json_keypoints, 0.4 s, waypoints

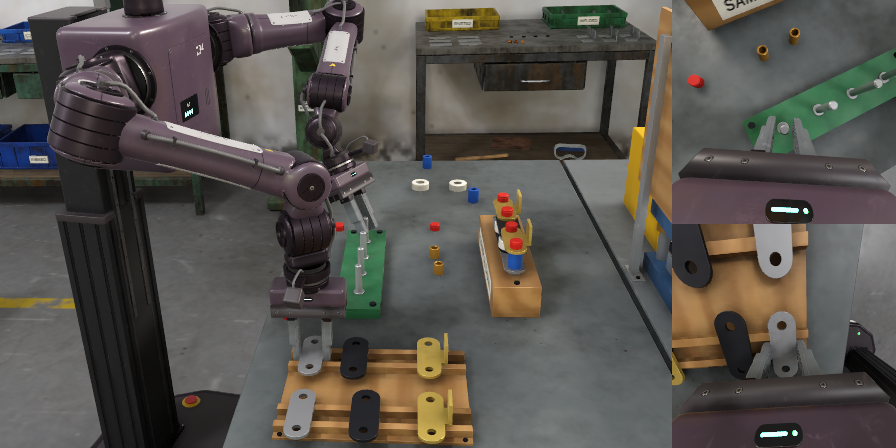R 454 -343 26, 0 0 -100, -98 -17 0, 35. L 447 63 57, 43 -17 -89, -36 -93 0, 24. Base. Camera 769 -1267 684, -25 87 -41, 96 26 -4
{"right": {"points": [453.6, -342.1, 146.5, 480.8, -337.8, 26.4, 426.4, -347.4, 26.5]}, "left": {"points": [395.6, 82.9, 162.9, 439.6, 42.2, 56.7, 455.3, 83.1, 56.6]}, "base": [0.0, 0.0, 0.000]}

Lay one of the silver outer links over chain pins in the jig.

{"right": {"points": [453.8, -330.9, 187.9, 463.7, -329.8, 67.9, 444.0, -333.3, 67.9]}, "left": {"points": [395.9, 84.3, 202.4, 440.1, 43.9, 96.2, 455.6, 84.9, 96.1]}}
